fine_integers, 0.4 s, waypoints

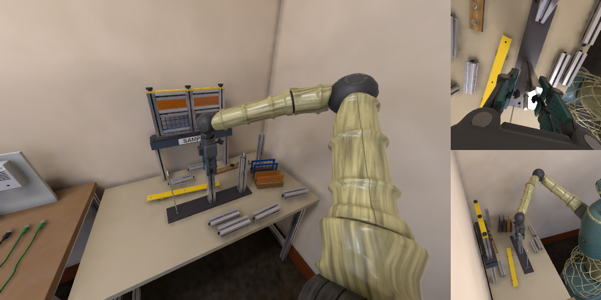R 675 -286 230, 0 0 -100, -99 11 0, 39. Base. Head -31 30. Camera 128 -47 678, 74 -44 -50, -51 -86 0
67545,-28631,23010,-20913,23429,-19,3908,0,0,0,-5396,5234

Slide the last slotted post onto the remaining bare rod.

67535,-28638,23013,-20914,23433,-14,5791,0,1,2,-5392,5235
